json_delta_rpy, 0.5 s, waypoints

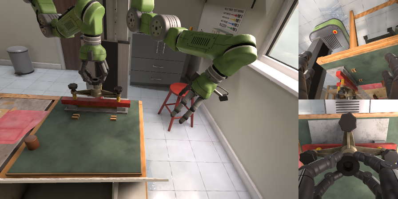R 274 8 170, -1 -1 -100, 0 100 -1, 17, tips 19 -17 145, 18 16 145, -18 16 145, -18 -16 145. L 413 349 161, -18 -40 -90, 91 -41 0, 126, tips 19 74 146, 18 -74 147, -18 -74 146, -18 74 146. Base. Camera 872 153 487, -82 13 -55, 7 99 12

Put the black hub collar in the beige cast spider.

{"right": {"position": {"x": -0.3, "y": 0.5, "z": -15.4}, "grip": 0.01, "thumb": {"thumb_x": -1.5, "thumb_y": 12.1, "thumb_z": -5.1}, "index": {"index_x": 2.0, "index_y": -17.0, "index_z": -7.0}, "middle": {"middle_x": 2.0, "middle_y": -18.0, "middle_z": -8.0}, "ring": {"ring_x": 2.0, "ring_y": 16.0, "ring_z": -6.0}}, "left": {"thumb": {"thumb_x": 0.0, "thumb_y": -0.1, "thumb_z": 0.0}, "index": {"index_x": 0.0, "index_y": -0.2, "index_z": -0.7}, "middle": {"middle_x": 0.0, "middle_y": 0.1, "middle_z": 0.1}, "ring": {"ring_x": 0.0, "ring_y": -0.1, "ring_z": 0.1}}, "base": {"forward": 0.0, "left": -0.1, "turn_left": 0.0}}
